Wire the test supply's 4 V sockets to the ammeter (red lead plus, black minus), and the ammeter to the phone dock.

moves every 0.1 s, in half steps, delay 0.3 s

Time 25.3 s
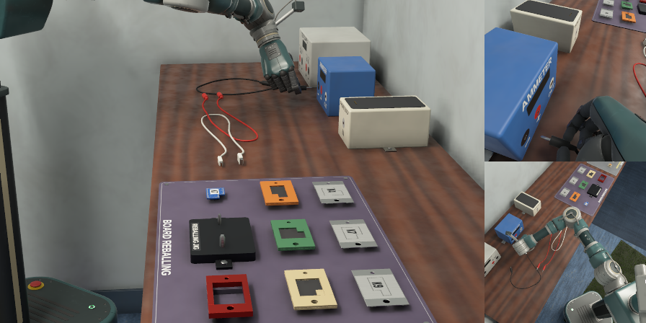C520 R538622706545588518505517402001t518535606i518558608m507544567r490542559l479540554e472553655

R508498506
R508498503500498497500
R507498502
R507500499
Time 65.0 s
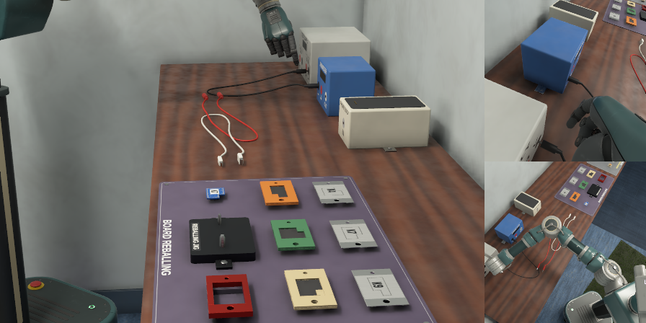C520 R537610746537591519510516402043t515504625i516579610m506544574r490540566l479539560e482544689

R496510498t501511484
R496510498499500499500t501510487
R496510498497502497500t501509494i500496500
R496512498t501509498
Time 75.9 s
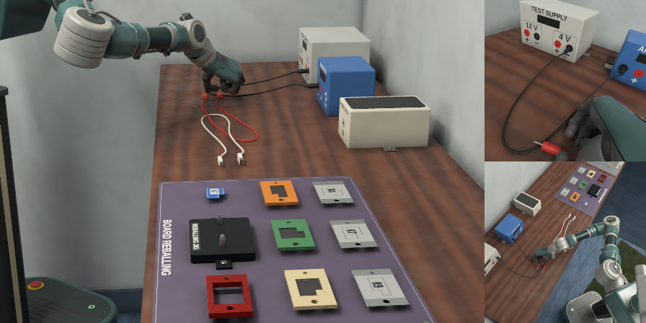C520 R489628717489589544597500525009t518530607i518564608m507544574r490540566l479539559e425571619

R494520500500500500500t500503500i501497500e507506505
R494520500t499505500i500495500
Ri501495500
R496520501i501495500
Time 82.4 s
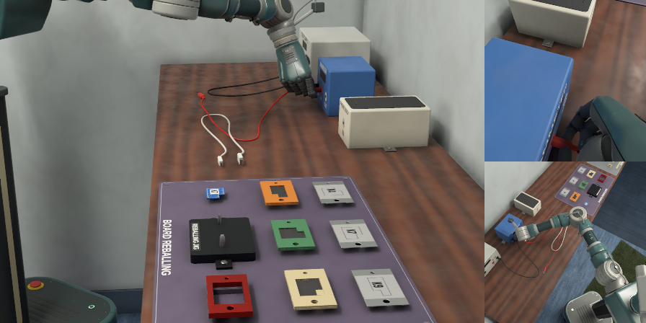C520 R547621699542583535504537407000t516536605i518557608m506545563r490543556l478542551e468555649

R515500502
hold
R513500502t505519488i505480486
R501500501t502507497i502492496
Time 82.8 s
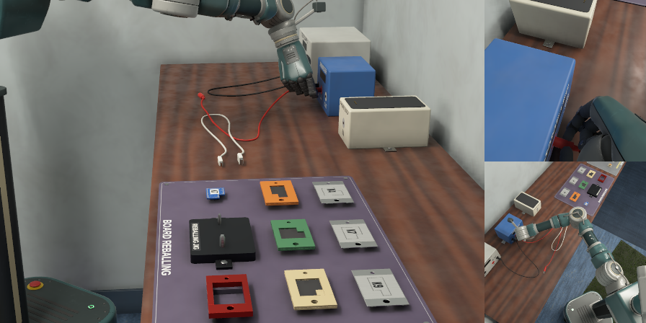C520 R548621700543583535503537407000t515537605i518557608m506545563r490543556l478542551e468555649

R492500500t500499500i500500501
R490500498t501498500i500501500
R492500500t500498500i499502500
Rt500497500i499502499
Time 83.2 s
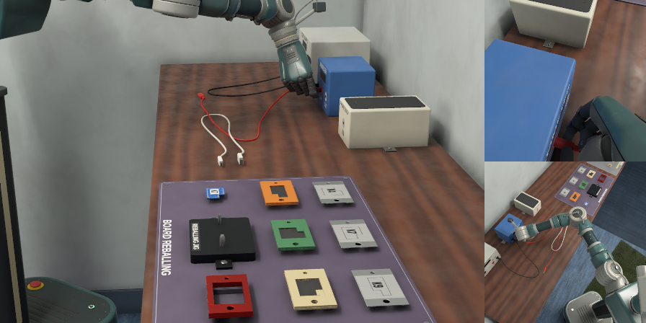C520 R548621699543583535504538407000t514536605i519557609m506545563r490543556l478542551e468555648

R492498500t500494500i499507499m500500502r500499501l500499501
R490488495t502494501i499507499m500499505r500500503
R489476491t502497501i499504500m500500506r500499504l501498505
R485468489t502500501i500501500m500500506r500498507l501499504
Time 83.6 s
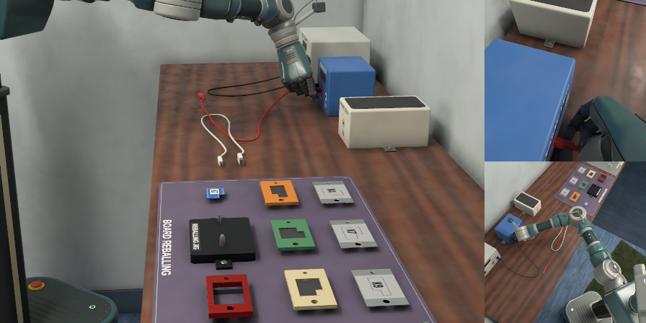C520 R547621699543583535504537407006t514532605i518561608m506545563r490543556l478541551e467556648

R481462488i500499500m500500506e491514490
R477462489t501501500r500499504l501499503
R475468490m500499503
R482482495r500500502l500499503
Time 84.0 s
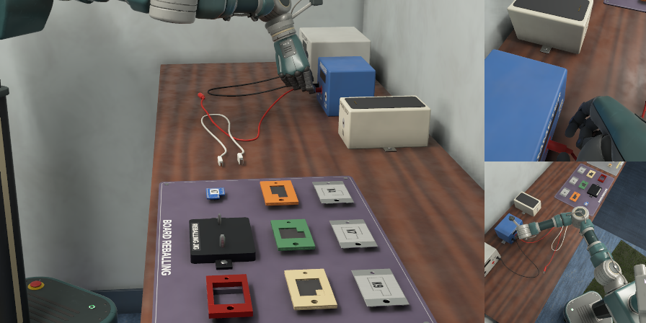C520 R544614697543583535504537407010t517529606i517565608m507544572r490540564l479540555e464558644

hold
hold
Rl500501501
R494498500500498500500
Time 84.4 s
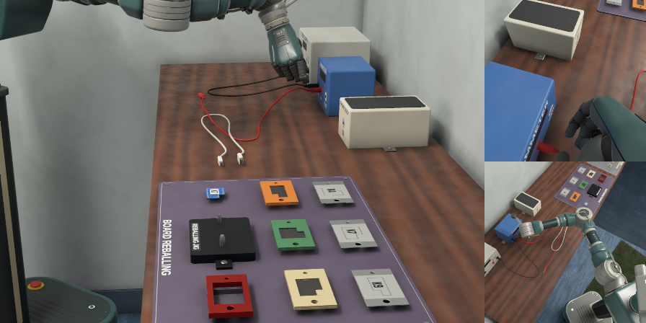C520 R542610696543583535504537407009t517530606i518564608m507543574r490540566l479538558e462560642

R480488502499486501500
R462478505496470504500
R446474509495456507500
R437478511497448511500
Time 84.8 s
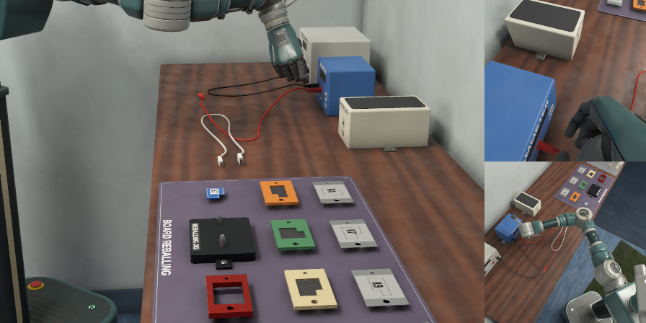C520 R539609697540584538510537408009t517530606i518564608m507543574r490540566l478539559e461560641

R434484514499442514500e470520476
R434488514499440517500
R436494512499438517500
R436498512499438514500
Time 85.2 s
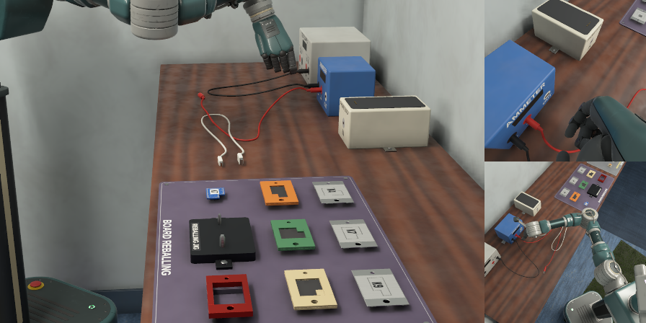C520 R526605700516587547542537417009t517530606i518564608m507543574r490540566l479539559e454563634

R434500514500436508500e475510482
R433504515499436501500e473514482
R434508514499438493500e466518480
R434512514499440484500e455516474
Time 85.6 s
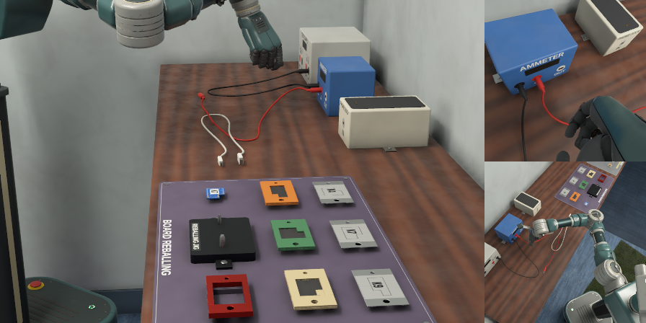C520 R513604702489588546568540439009t517530606i518564608m507543574r490540566l478539559e448566629

R434516514504442475500e439524471
R436522512507446469500e425526468
R436528512512448465500e411532470
R438536512516450464500e404520471
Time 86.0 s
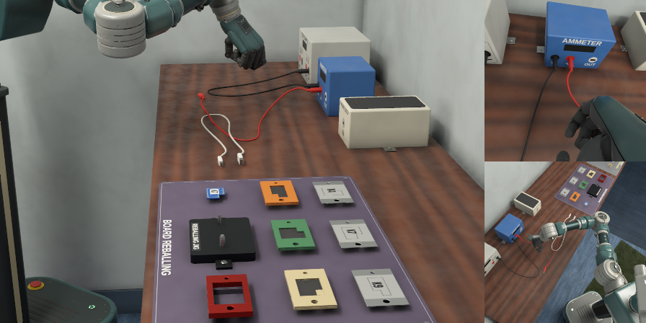C520 R499607705480590539592531475009t517530606i518564608m507543574r490540566l479539559e437570623

R443544514516454467500e418486472
R450552510513460475500e443458473
R463550507509474486500e478454485
R476544503506488495500e500468494
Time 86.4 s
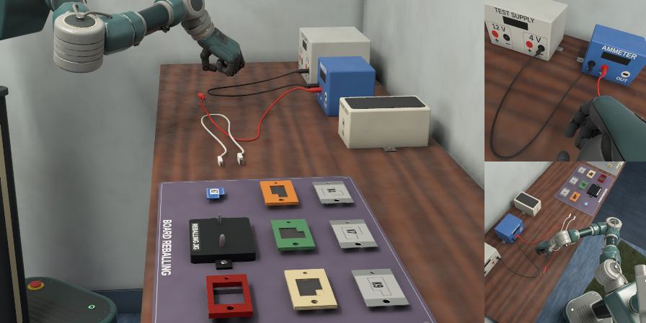C520 R487614708488590542599507513009t517530606i518564608m507543574r490540566l479539559e417573617

R487526501501496499500e510482499
R494510500e511490501
Re510490499
hold
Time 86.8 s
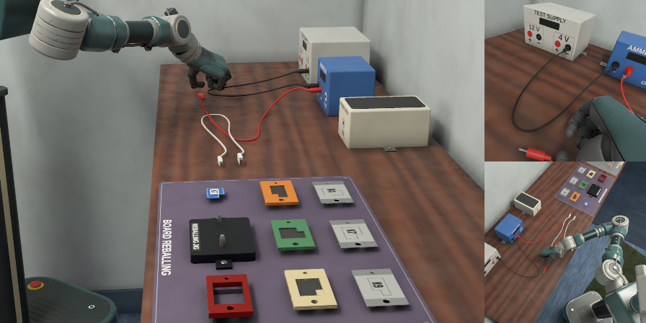C520 R481622709489589544597500526009t517530606i518564608m507543574r490540566l479539559e413567614

R496502501
R491508511500498500500e522490504
R485514522500494500500e535476503
R482522527500488500500e546470507
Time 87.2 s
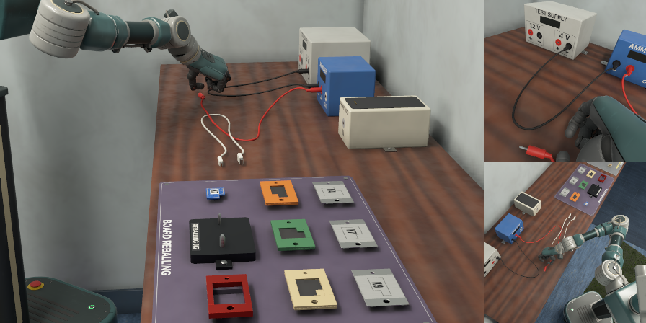C520 R481623709489589544597500526009t517530606i518564608m507543574r490540566l479539559e413566614

R480528526500486500500e549472510
R485530519500490500500
R489528512500494500500
R494522505
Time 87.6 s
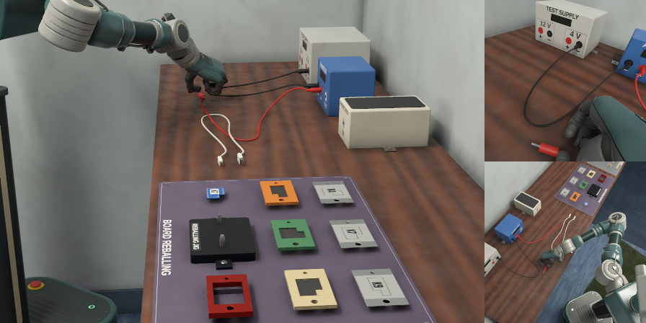C520 R478627714485589543595500533009t517530606i518564608m507543574r490540566l479539559e420562615

R496516501
R497510500
hold
Rt500500501
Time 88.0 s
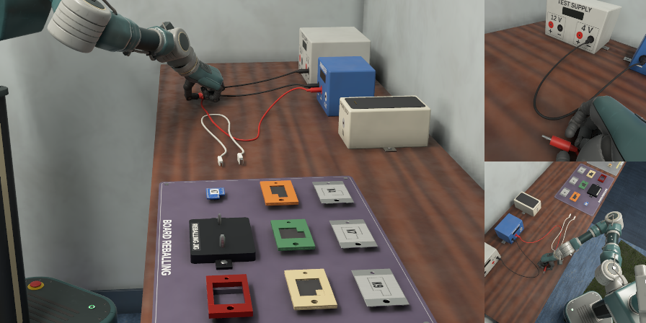C520 R477631716484589543594500535009t517530606i518564608m507543574r490540566l479539559e422564616

Rt500502501i500498501
Rt500504501i500495501
hold
Rt500504500i501495500
Ri501495500
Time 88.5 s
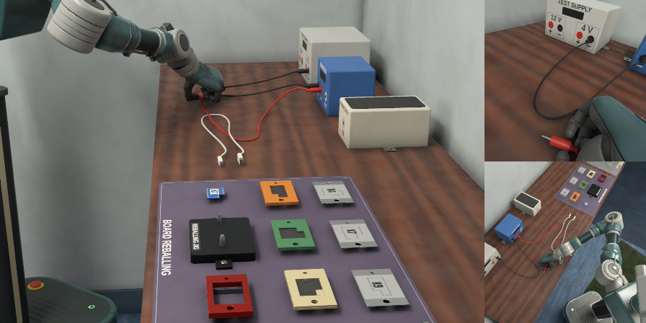C520 R477631716484589543594500535007t518531606i518563608m507543574r490540566l479539559e423564616

Ri501495500
Rt500498500i500499500
Rt500501498i500498498m500500499r500500499l500500499
Rt500503497i501496497m500500497r500500497l501500497
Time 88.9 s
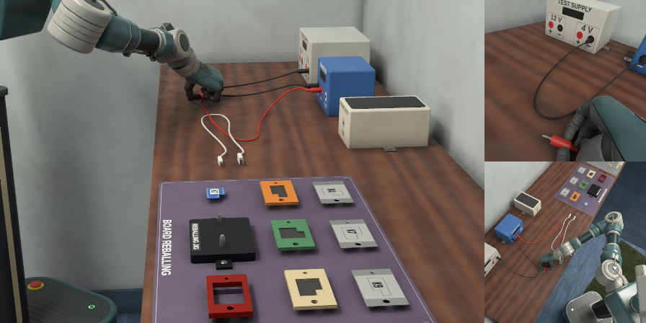C520 R477631716484589543594500535001t518534606i519557608m507543574r490540566l479539559e423564616

Rt500504498
Rt500504499m500500497r500500497
Ri500496499m500500497r500500497l501500498
Rm500500497l500500498
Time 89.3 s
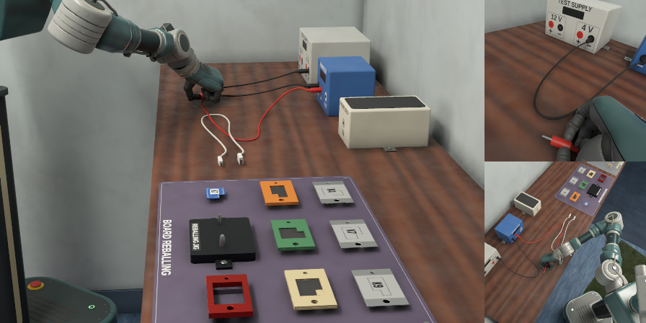C520 R477631716484589543594500535000t518535605i519557606m507543571r491540563l479539557e423564616

Rt500504499i500495499m500500497r499500497l500500498
Rm500500497r499500497l500500498
R496500498
R500482500m500500497r500501497l500501498
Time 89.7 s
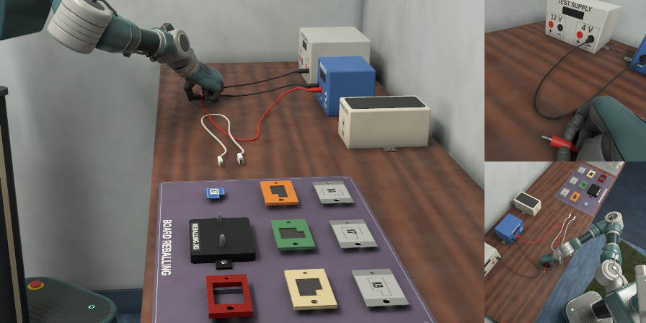C520 R477631716484589543594500535000t518535605i519557607m507543568r490540560l479539555e423564616

R505458506499504501500
R516440518494522503500t500503499i501497499m500501498
R527436524488542508500t500501499i500498499m500501500r500502500l500501500e546530521
R538446530484552515500m500501501r500501501e588526541
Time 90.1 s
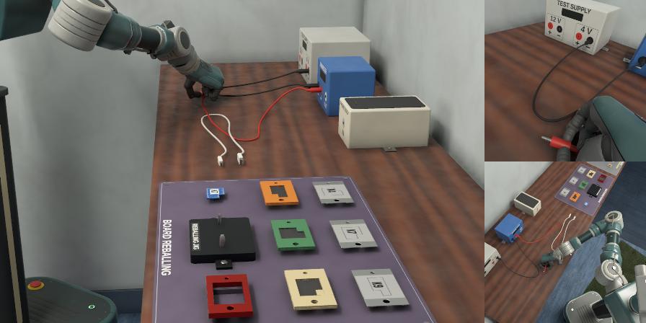C520 R479625717485589542595501532000t518535606i519556608m507543564r490541557l478540552e423561616

R544460533482552522500t500502499i500497498m500500502l500500501e620498559
R546472539483552526500t500503499i501496498m500500501e632482578
R547478541486554529500l501500500e623476586
R546484542492556526500t501504498i501495497m500501498r500501499l500501499
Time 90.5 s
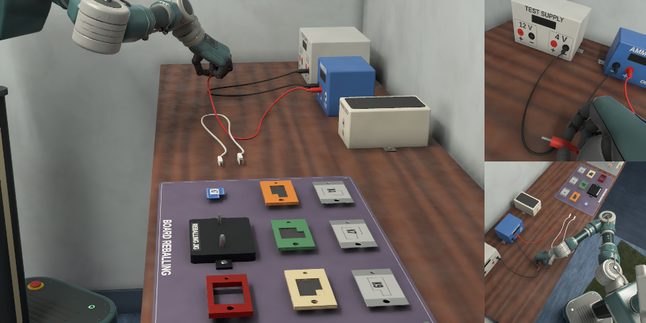C520 R486615722488592537599512500001t518535606i518557608m507544565r490542558l478541552e439565624

R547488544496558520500t501505498
R547494544497560506500r500501498l500501499
R546498545495560491500i501495498m500500499
R543504545490556480500
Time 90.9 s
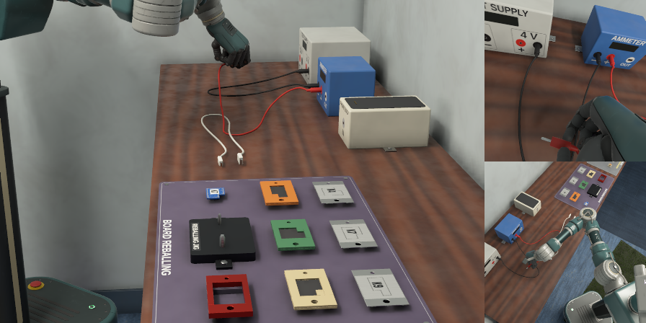C520 R499611732487592537584530455001t518535606i519556607m507545564r490543557l478542552e462559641

R542508543486554472500t500503499i500497499
R540510542479550468500t500502500m500499502r500499502l501499501
R538510539475546466500m500499503r500499503l501499502e544468644
R538512539471544467500m500499503
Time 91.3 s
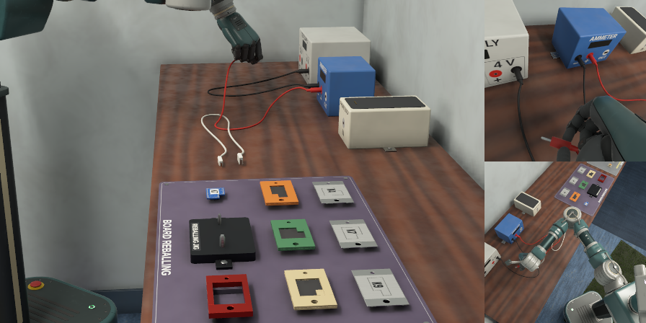C520 R508612740512594531565516426001t518535606i519556608m507545563r490543556l478542551e476550662

R539514537468544470500t501503499m500500502l500499502
R542522535465544473500m500500502r500500501
R545526535466542477500
R548528529472536484500
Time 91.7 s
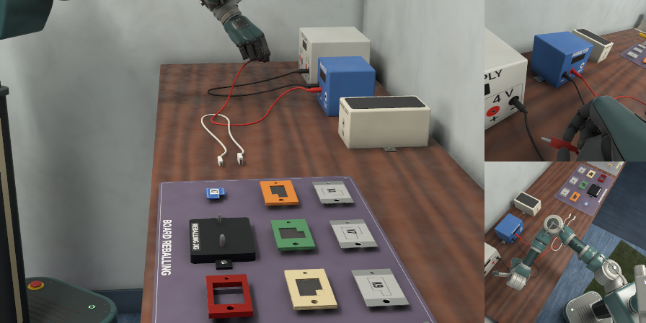C520 R519614747540592503537486408001t518534607i518556608m507544566r490542559l479541554e483546693

R547528522481528491500t501503498
R542522511490516495500t501504498
R531514504i501496498m500500499r499500499l500500499
R517506498t501505498m500501498r499500498l500501498
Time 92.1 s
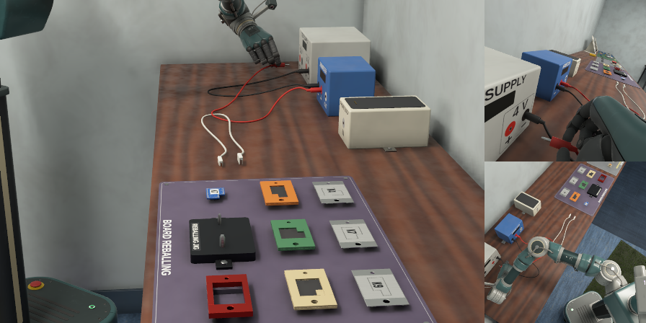C520 R531621753547583470507463407001t518534606i518556608m507544567r490542560l478540554e480553720

Rt500503499i500497499
Rr501500500l501500500
Rm500499501r500500501
Rr500500502l501499501
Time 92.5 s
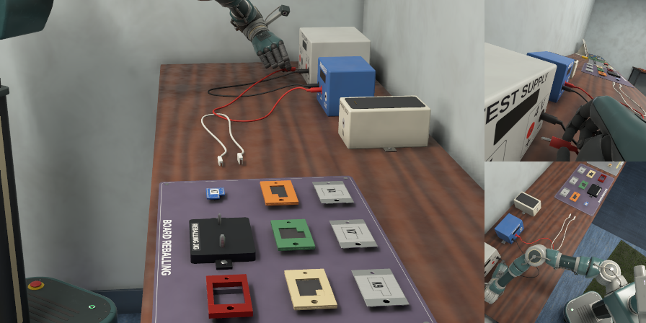C520 R534622753547583470507463407002t518534606i518556608m507545566r490542558l478541553e478556724

R496500498m500499502l500500501
hold
R494500497
hold
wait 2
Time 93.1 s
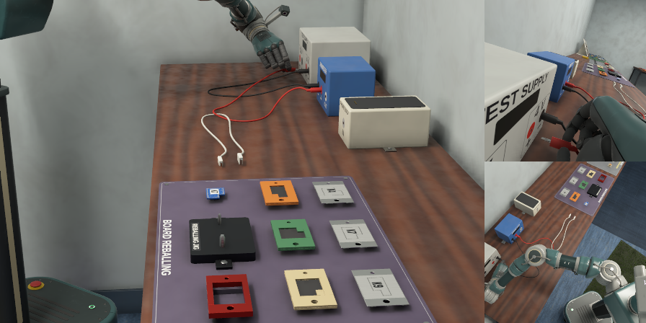C520 R534622754547583470507463407001t518534607i518557608m507544568r490542560l478541554e478556724

R501496499
R506494500499502499500
R507494502500502497500
R507496502500502497500
R507498499500502497500
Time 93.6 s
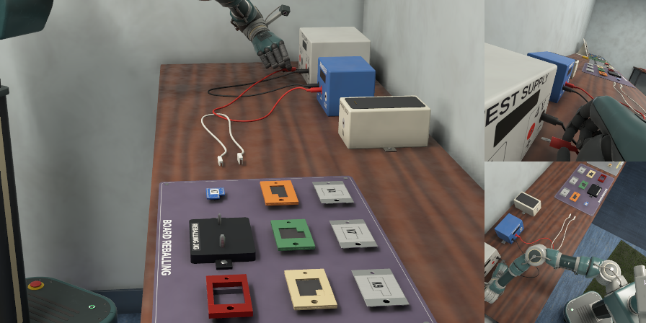C520 R535621753547583470506463408001t518534607i518557608m507544568r490542560l478541554e478556725

R507500499500502497500
R506500500
R504498499
R504498499
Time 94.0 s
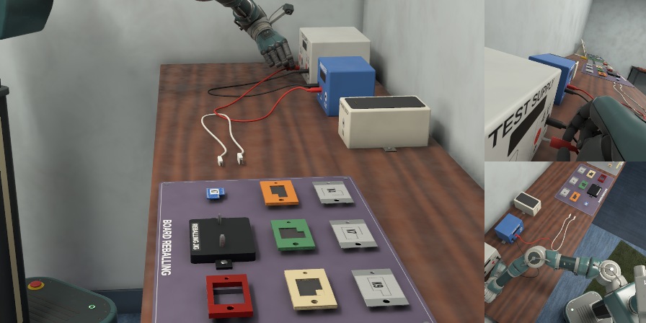C520 R538621754548582469504463407001t518534607i518557608m507544568r490542560l478541554e477556726

R504500499
hold
Ri501497498
Rt501502499
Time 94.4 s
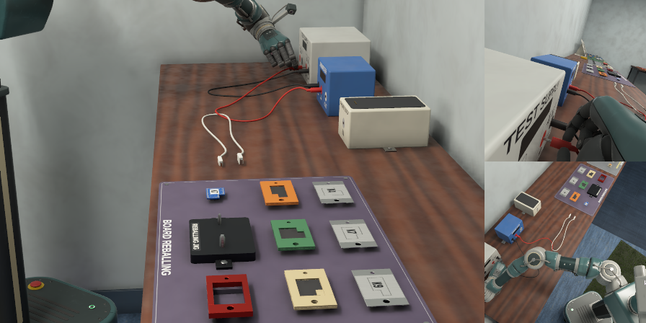C520 R539621754548582469504463407000t518535606i518556608m507544568r490542560l478541554e477557727

hold
Rt501503499i500496498
Rt502508497i501493496
Rt502512494i502489493m500501499r500500499l500500499
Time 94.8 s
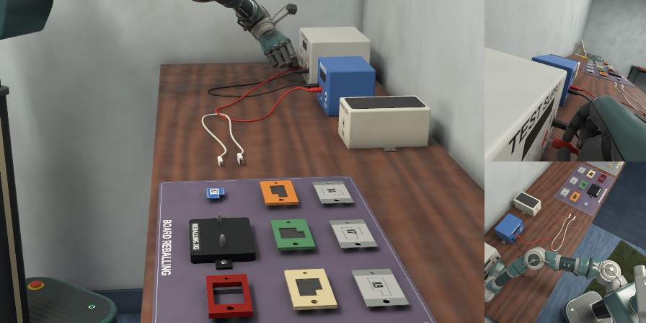C520 R539621754548582469504463407001t518534606i519556608m507544568r490542560l478541554e477557728

R501498499t502513493i502488492m500500497r500501498l500501498
R508498500r500501497
R511498501t503514492i502486491m500500497l500501498
R513500502500500500500t504517490i499483488m500501498r500501498
R514502501t505519488i500482487
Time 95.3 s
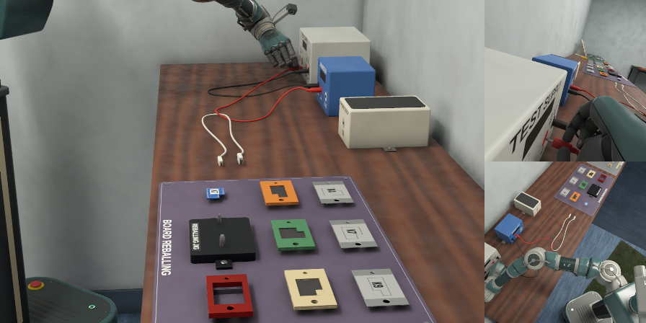C520 R540621754548582469504463407000t517535606i522557608m507544566r490542559l478541553e477557728

R511502501t502517489i503485490m500501499
R507498499t503519487i504483488
R507496499t500501503i500500503m499499511r500497510l501497508
Rt500502502
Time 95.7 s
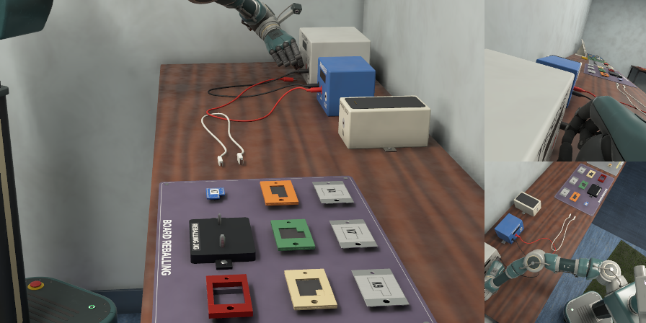C520 R544621755548582469504462407000t518540604i520551605m507545563r490543556l478542551e475559731

Rt500501501i500501501
Rt502511494i502490494m500500501r500500501l500500501
Rt504520485i504482486m500500497r500500497l501501498
Rt504523482i505479483m500500498r500500498l501500498
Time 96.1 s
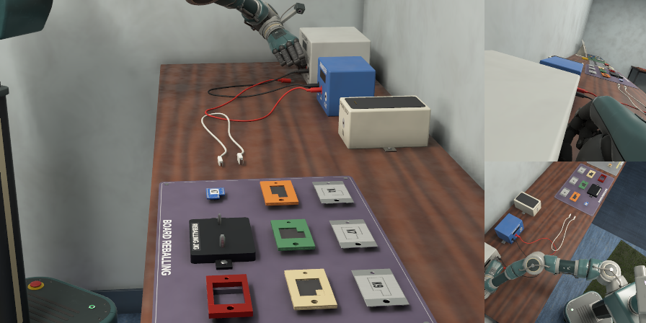C520 R545620756548582469504462407000t517540607i520552607m506544573r490540566l479539559e475560732

R497500497t503516488i503486489m500500499
R494498500t501501498i500501498m500500502r500500501l500500501
R493498501t500490501i498512501r500500502l500500502
R494498500t500488502i498513501m500500502
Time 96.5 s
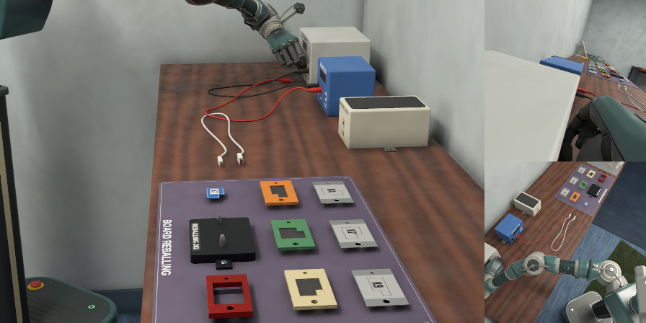C520 R545620755548582469504462407000t517541606i519551607m506544571r490540564l479539557e475560732

Rt500489503m500500502
R493496498t501492501m500500501r500500501
R490488501
R486476505
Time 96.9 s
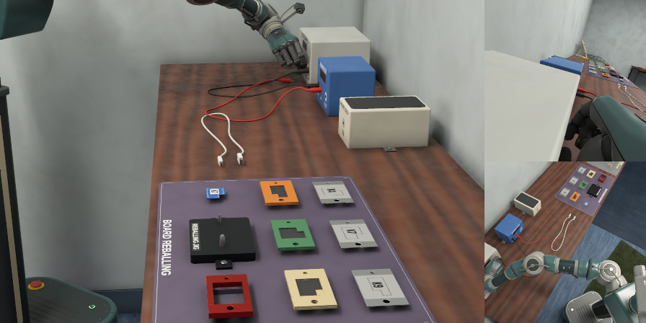C520 R545620756548582469504462407008t516531607i518564608m506543574r490540566l479539559e475559732

R477466504t501500500
R469462504t500502500
R464464502
R466472501
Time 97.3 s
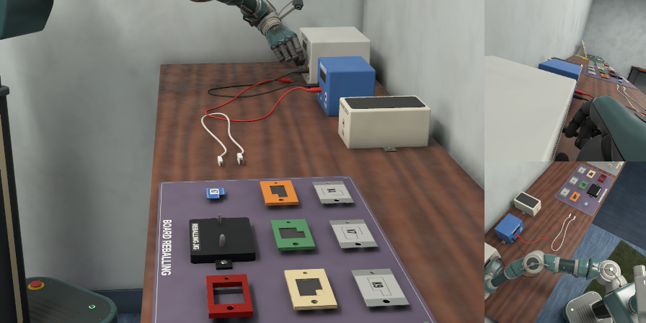C520 R543616757549582469504463407012t518528607i518564608m506543574r490540566l479539559e476556731

R477484499
hold
hold
hold
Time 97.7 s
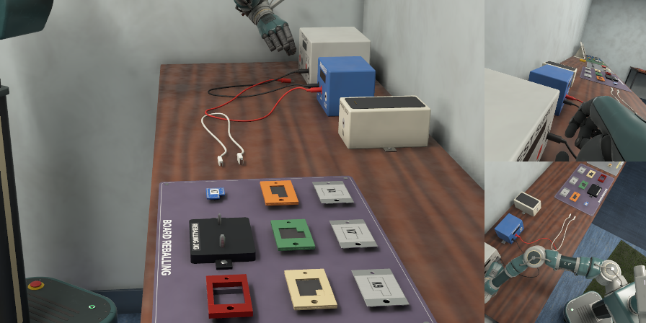C520 R537610758549582469504463407010t518529607i518564608m506543574r490540566l479539559e477551727

R485492492507496502500t500502500i500498500
R474486486514492504500t500502499i500498499
R466488480521488505500t500508496i501492496m500500497r500500498l500500498
R460500477525486507500t500501499i500498499m500501500r500500499l500500501
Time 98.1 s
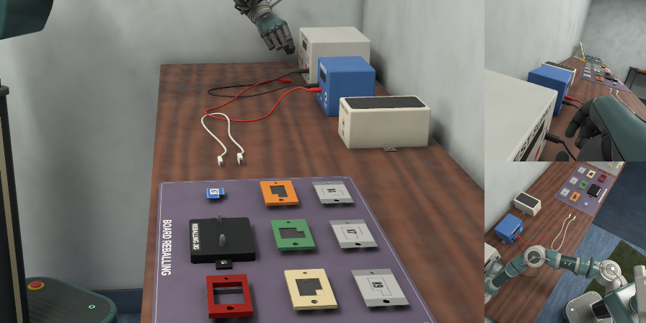C520 R535609757548583472506465406009t518530607i518564608m506543574r490540566l479539559e478550725

R459516478528484507500t501506498i501494498m500500499r500500498l500500499
R460530480529484509500t500497502i499503502m500500502r500500501l500500501
R465540483526486508500
R474548486522488510500
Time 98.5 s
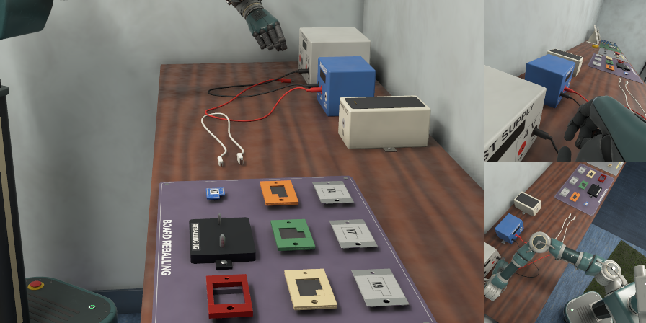C520 R528611753546588494518484403001t518535604i519559605m506544573r490540565l479539559e482546708

R482548492515490508500i500501501
R488540495508494503500
R492522497
hold
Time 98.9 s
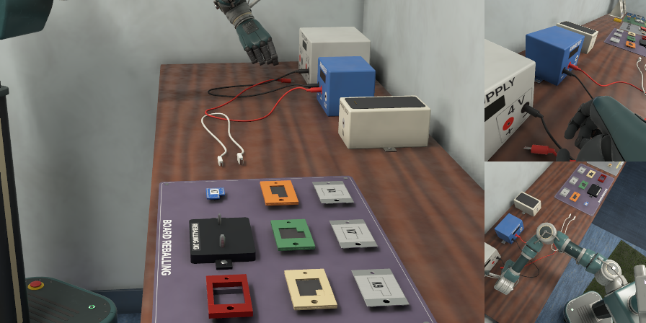C520 R523619752541591509526498403006t518532606i518562607m506544574r490540566l479539559e483548696

hold
R500502500500498500500
R504504502499496501500
R507506502497492503500
R508506503496488504500
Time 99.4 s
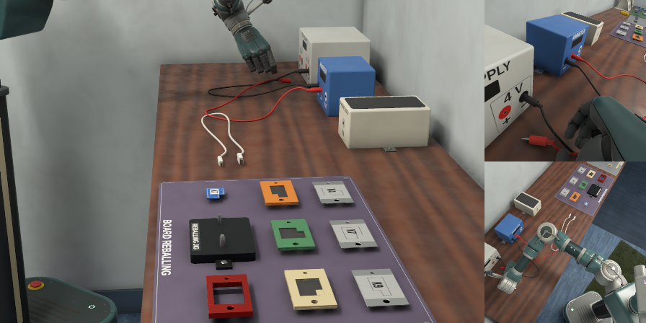C520 R523622752541591511527500404006t518532606i518562608m506544574r490540566l479539559e483549696

R511508503494484505500
R511510503493482504500
R508514500494484503500
R504516496494488503500
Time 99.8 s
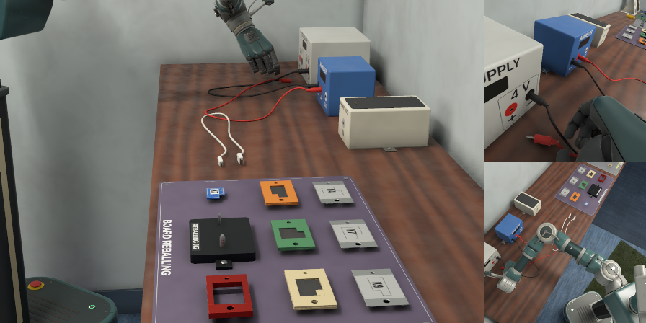C520 R525624753537592511535498406006t518532606i518562608m506544574r490540566l479539559e483549696

R502516493
R502514493500498500500
R502512493
R500510492
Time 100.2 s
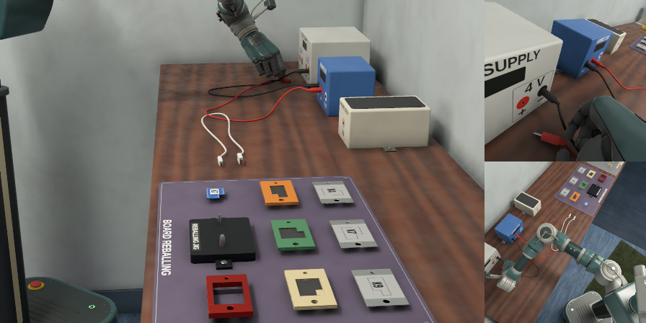C520 R527626752534593511543494410006t518532606i518562608m506544574r490540566l479539559e483550696

R499508493
R497506494
Ri499501500
hold
